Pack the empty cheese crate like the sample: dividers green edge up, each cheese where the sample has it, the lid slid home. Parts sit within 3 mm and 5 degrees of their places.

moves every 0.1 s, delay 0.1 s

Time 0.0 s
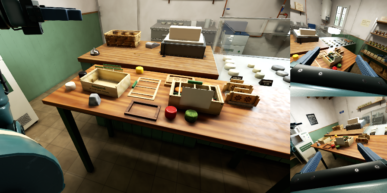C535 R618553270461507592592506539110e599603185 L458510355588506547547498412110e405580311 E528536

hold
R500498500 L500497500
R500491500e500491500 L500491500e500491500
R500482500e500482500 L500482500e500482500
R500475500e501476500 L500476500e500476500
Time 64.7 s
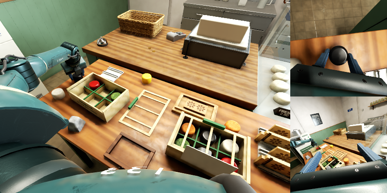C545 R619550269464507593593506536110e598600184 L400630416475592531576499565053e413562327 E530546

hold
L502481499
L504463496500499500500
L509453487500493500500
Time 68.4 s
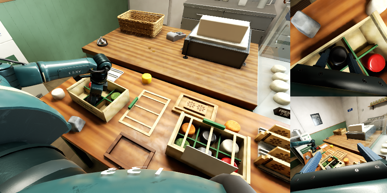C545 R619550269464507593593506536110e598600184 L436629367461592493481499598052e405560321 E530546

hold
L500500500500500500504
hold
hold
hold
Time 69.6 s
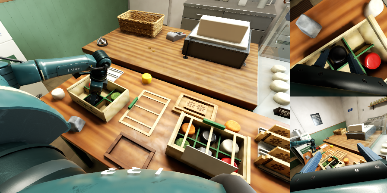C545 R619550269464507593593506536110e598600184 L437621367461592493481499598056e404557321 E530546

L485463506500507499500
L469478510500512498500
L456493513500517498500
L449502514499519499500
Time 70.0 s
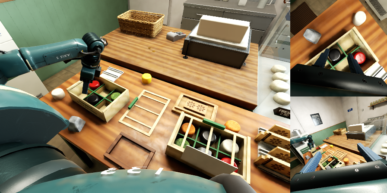C545 R619550269464507593593506536110e598600184 L429609370462593498494499600056e397550316 E530546

L448504515500520498521
L449505515500520498500
L449506515500519498500
L450509514500519498500
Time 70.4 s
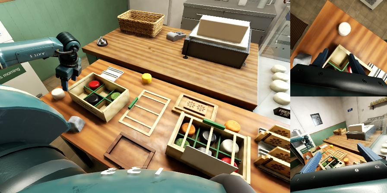C545 R619550269464507593593506536110e598600184 L407610376465593508522500598072e389543307 E530546

L451512514500519498500
L458512512500517499500
L469511509500513499500
L483506505
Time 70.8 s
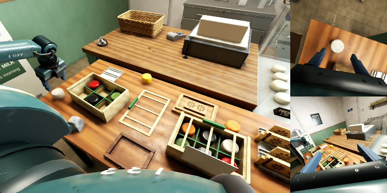C545 R619550269464507593593506536110e598600184 L389615381471594516545499589077e387539304 E530546

L494502502500502500500
hold
hold
L501511499500500500494
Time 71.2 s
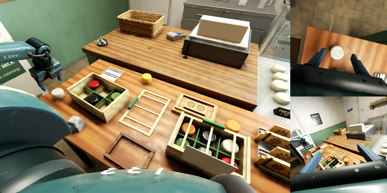C545 R619550269464507593593506536110e598600184 L386616382472594517549499587077e387539303 E530546

L501522498
L501527498499500500494
L500523500500500500495
L500520500
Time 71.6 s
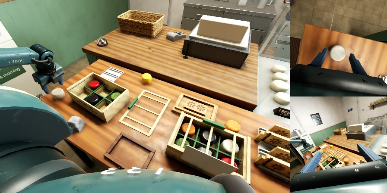C545 R619550269464507593593506536110e598600184 L386624382472595516549500587066e388542306 E530546

L500517500
L500512500
hold
L500501500
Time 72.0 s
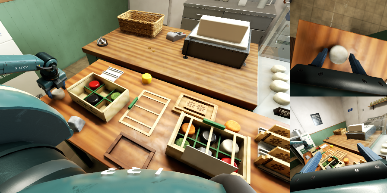C545 R619550269464507593593506536110e598600184 L386631382472594517549499587066e389544307 E530546

hold
L500500500500500500494
hold
L500500500500500500494
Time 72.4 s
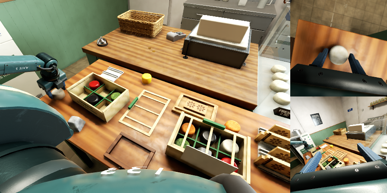C545 R619550269464507593593506536110e598600184 L386631382472594517549499587060e389544307 E530546

L500500500500500500494
L500500500500500500494
L500500500500500500494
hold
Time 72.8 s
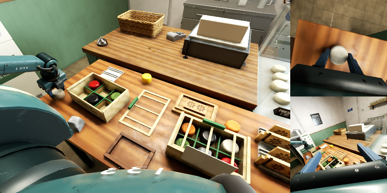C545 R619550269464507593593506536110e598600184 L386631382472594517549499587052e389544307 E530546

hold
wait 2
L502483499
L504465499500499500500
L511453499500494500500
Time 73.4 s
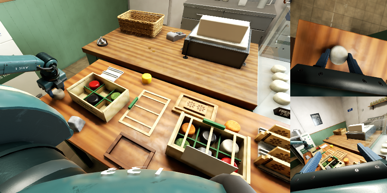C545 R619550269464507593593506536110e598600184 L387626381472594517549499587052e388542305 E530546

L519453498500489500500
L527459498500484500500
L531468498500482500500
L534483497500482500500
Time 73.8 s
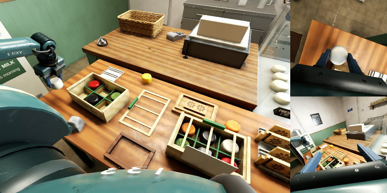C545 R619550269464507593593506536110e598600184 L395608381469594512533499595052e388541305 E530546

L533495497500482500500
L532503497499482500500
L532505497499482500500
L532506497500482500500e515513517
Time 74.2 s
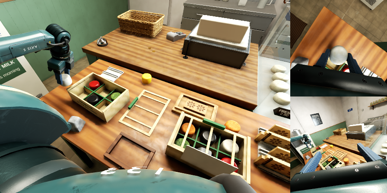C545 R619550269464507593593506536110e598600184 L409606379467594503507499600052e394547312 E530546

L532505497500482500500e515511515
L527504497500485500500
L520503498500489500500
L511502499500494500500
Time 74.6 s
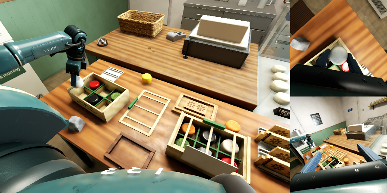C545 R619550269464507593593506536110e598600184 L421608378467594495484499599052e399552318 E530546

hold
hold
hold
L498513500
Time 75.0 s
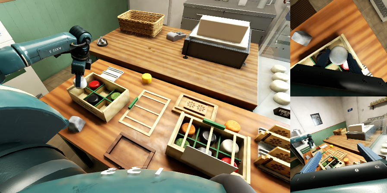C545 R619550269464507593593506536110e598600184 L423609378468595494481499598052e400552318 E530546

L497525499
L496531499
L496529499
L497527499
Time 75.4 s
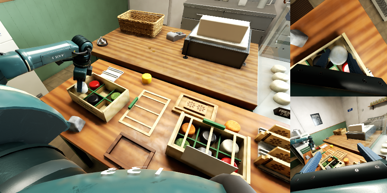C545 R619550269464507593593506536110e598600184 L421620378468594494481500598052e400555318 E530546

L497524500
L498519500
L498514500
L499509500
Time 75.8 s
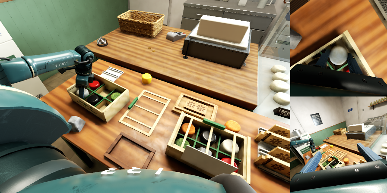C545 R619550269464507593593506536110e598600184 L420628378468595494481499598052e401557318 E530546

hold
hold
L500501500500500500510
L500501500500500500504
hold
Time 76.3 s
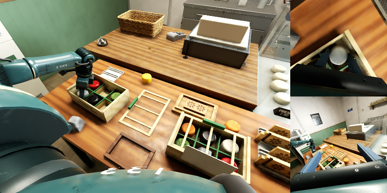C545 R619550269464507593593506536110e598600184 L420629378468594494481499598056e401558319 E530546

hold
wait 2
L501494500
L502486500
L503472501
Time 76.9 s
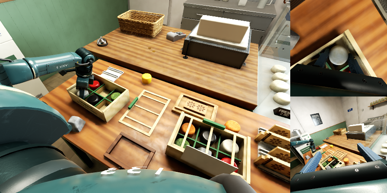C545 R619550269464507593593506536110e598600184 L420628378468595494481499598056e401557318 E530546

L506461500500501500500
L517456498500506500500
L529460495500513500500
L544475491500523500500
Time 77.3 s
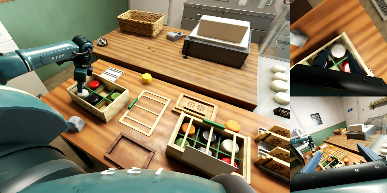C545 R619550269464507593593506536110e598600184 L425612377468595497486499599056e400553318 E530546

L556490487500530500500
L562500485499533500500
L563501485499534500521e519509514
L564501484500535500500
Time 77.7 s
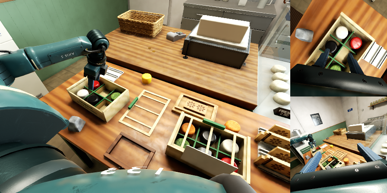C545 R619550269464507593593506536110e598600184 L448608372469594510529499596056e406556323 E530546

L564500484500534500500
L564500484500534500500
L565500485499534499500
L565500484499534499500
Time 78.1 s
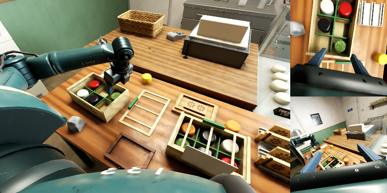C545 R619550269464507593593506536110e598600184 L475608366477594524571499570077e418561330 E530546

L564500484500533500500
L565500483500534500500
L566500483500534499500e541503512
L565500483500534499500
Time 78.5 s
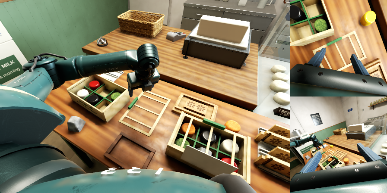C545 R619550269464507593593506536110e598600184 L502608359491594532596500529077e435565336 E530546

L564500482500534499500
L565500481500534500500
L565500481500534500500
L566500481500534500500
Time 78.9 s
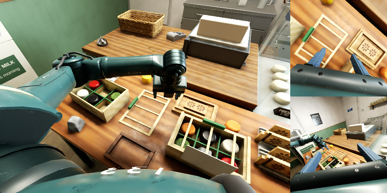C545 R619550269464507593593506536110e598600184 L529607352507594533598500480077e453565338 E530546

L565500481500534499500
L565500481499534499500
L563500481499534499500
L564502480500535499500
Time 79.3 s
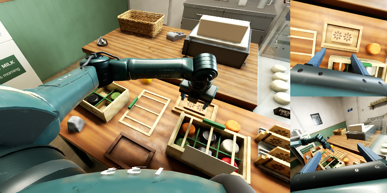C545 R619550269464507593593506536110e598600184 L556607344521594526577500437077e472564336 E530546

L564505480500534499500
L561512480500533500500
L555517482500530500500
L544517486500523499500
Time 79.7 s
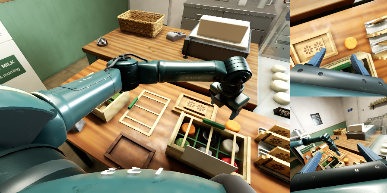C545 R619550269464507593593506536110e598600184 L582611336530595513539501408077e493562328 E530546

L532514490500517499500
L516509496500509499500
L505504499
hold
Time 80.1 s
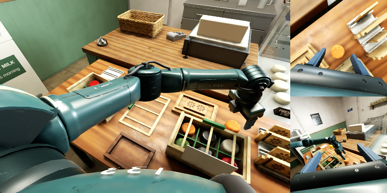C545 R619550269464507593593506536110e598600184 L593616333533594507519501402077e500563323 E530546

hold
hold
hold
L500511500500500500494
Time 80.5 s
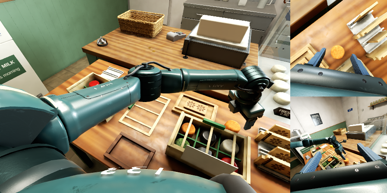C545 R619550269464507593593506536110e598600184 L593616333533594507519500402077e500563323 E530546

L500522500
L500527500500500500494
L500523500500500500495
L500520500
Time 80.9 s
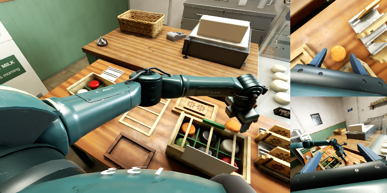C545 R619550269464507593593506536110e598600184 L593625333533594507519500402066e501567320 E530546

L500517500
L500512500
L500505500
L500501500
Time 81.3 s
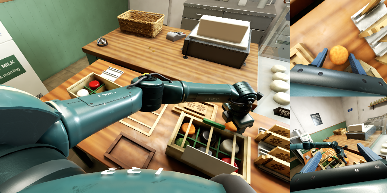C545 R619550269464507593593506536110e598600184 L593630333533594507519500402066e501569319 E530546

L500500500500500500494
hold
L500499500500500500494
L500499500500500500494
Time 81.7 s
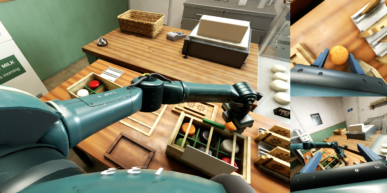C545 R619550269464507593593506536110e598600184 L593630333533594507519500402057e501569319 E530546

L500500500500500500494
L500500500500500500494
hold
hold
hold
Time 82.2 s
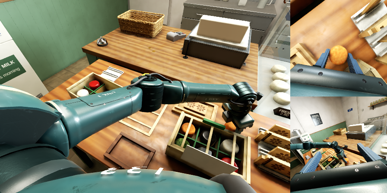C545 R619550269464507593593506536110e598600184 L593630333533594507519500402052e501569319 E530546

hold
L498481500
L495462501
L487449503500504500500
L478450504500508500500
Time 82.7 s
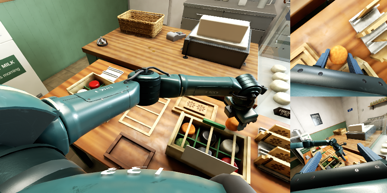C545 R619550269464507593593506536110e598600184 L591617333533594506517501401052e498564324 E530546

L469455506500510500500
L462463507499511500500
L456479508499514501500
L451492510499517501500
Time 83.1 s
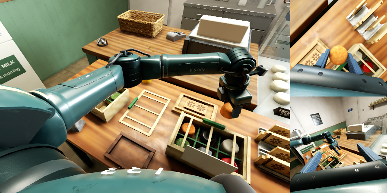C545 R619550269464507593593506536110e598600184 L576602336534594501501501400052e483559334 E530546

L446501510499519500500
L444502510500519500500
L442502510500520500500
L442501510499520500500
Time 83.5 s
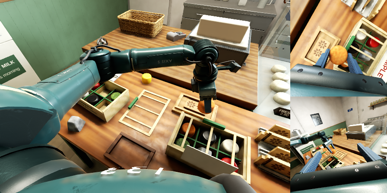C545 R619550269464507593593506536110e598600184 L553603340532594493474501403052e461560339 E530546

L442502511499519500500
L442502511500519501500
L442502511500519501500
L442501511500519500500
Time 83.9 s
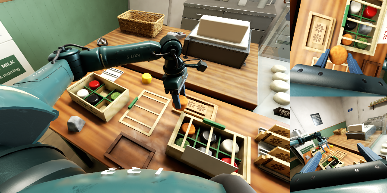C545 R619550269464507593593506536110e598600184 L529603344529595484449501414052e440559338 E530546

L442502511499519500500
L441501511499519500500
L442501511500518501500
L442501511500518501500
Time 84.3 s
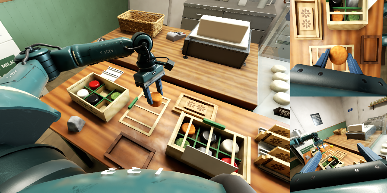C545 R619550269464507593593506536110e598600184 L505604348523595477428501430052e422557333 E530546

L443501511500519500500
L441501511500519500500
L441502511500519500500
L442503512500519500500
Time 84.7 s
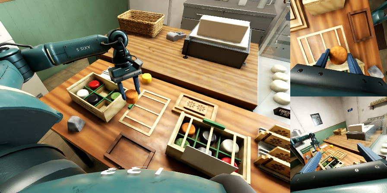C545 R619550269464507593593506536110e598600184 L481604352516595472412501452052e409553326 E530546

L443506512500519500500
L445507511500518501500
L453508509500515501500
L464507507500512500500
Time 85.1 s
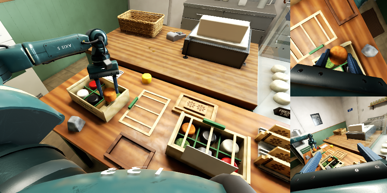C545 R619550269464507593593506536110e598600184 L458607357509595469403500475052e401551320 E530546

L480504504500507500500
hold
L500500500
hold
